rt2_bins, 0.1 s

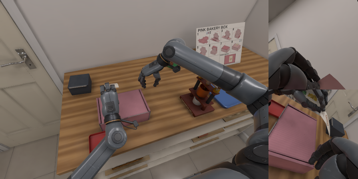R 545 -232 1007, -2 -8 -100, 33 94 -8, 36, tips 17 20 123, 26 73 125, 6 73 125, -15 73 121. L 535 -31 1045, 95 -1 -31, -31 1 -95, 0, tips 17 -41 123, 24 -53 124, 6 -55 124, -13 -53 121. Base. Head -17 47. Camera 126 -23 1466, 65 -19 -73, -29 -96 0

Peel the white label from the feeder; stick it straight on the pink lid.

0 128 128 128 128 128 128 157 128 128 128 128 128 128 128 128 128 128 128 128 115 114 124 128 125 129 255 128 128 128 128 128 128 128 128 128 128 128 128 128 128 128 128 128
